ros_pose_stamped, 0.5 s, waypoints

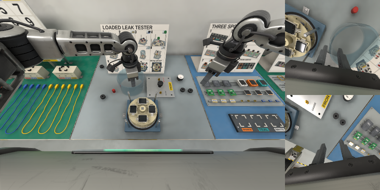R 399 -290 198, 0 0 -100, 71 -71 0, 40. L 442 53 129, 0 0 -100, 97 25 0, 30. Base. Head 0 58. Camera 109 0 527, 53 0 -85, 0 -100 0
right_pose: {position: {x: 0.3994, y: -0.2899, z: 0.1983}, orientation: {x: -0.924, y: -0.383, z: 0.002, w: 0.002}}
right_gripper: {position: 0.0398}
left_pose: {position: {x: 0.4416, y: 0.0535, z: 0.1286}, orientation: {x: -0.613, y: -0.790, z: 0.002, w: 0.000}}
left_gripper: {position: 0.0299}
base: {forward: 0.0000, left: 0.0000, turn_left: 0.000}
head: {pan: 0.000, tilt: 1.012}

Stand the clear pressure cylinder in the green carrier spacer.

right_pose: {position: {x: 0.3992, y: -0.2899, z: 0.1985}, orientation: {x: -0.924, y: -0.383, z: 0.002, w: 0.002}}
left_pose: {position: {x: 0.4350, y: 0.0504, z: 0.0854}, orientation: {x: -0.609, y: -0.793, z: -0.001, w: 0.002}}
base: {forward: 0.0001, left: 0.0000, turn_left: 0.000}
head: {pan: 0.002, tilt: 1.012}
